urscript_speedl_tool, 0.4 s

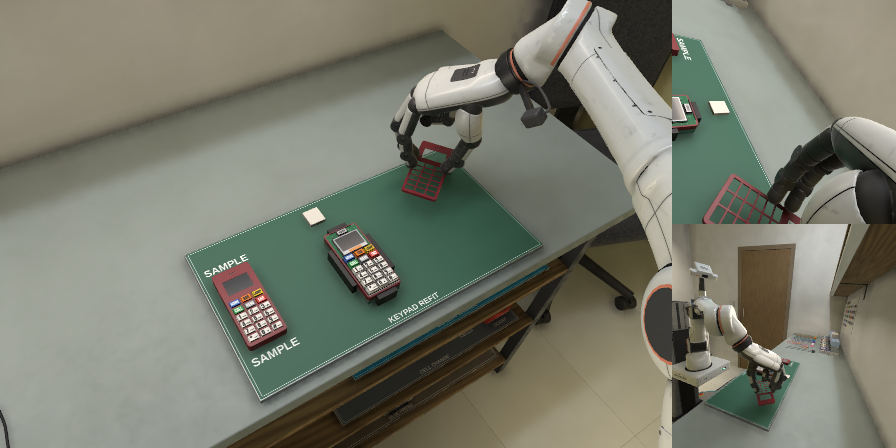R 186 610 649, -3 100 1, -92 -3 38, 38, tips 21 35 176, 34 92 178, 9 96 178, -14 60 80, -31 60 73. Base. Camera 688, 3 77 63, 100 -5 0

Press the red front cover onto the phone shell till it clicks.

speedl(in_tool([0.195, 0.049, -0.013, -0.01, 0.02, -0.86]), a=5)
rq_move(212)
set_thumb([0.000, 0.000, 0.000])
set_index([0.000, 0.000, 0.000])
set_middle([0.000, 0.000, 0.000])
set_ring([0.000, 0.000, 0.000])
set_little([0.000, 0.000, 0.000])
set_base([0.000, 0.000, 0.000])
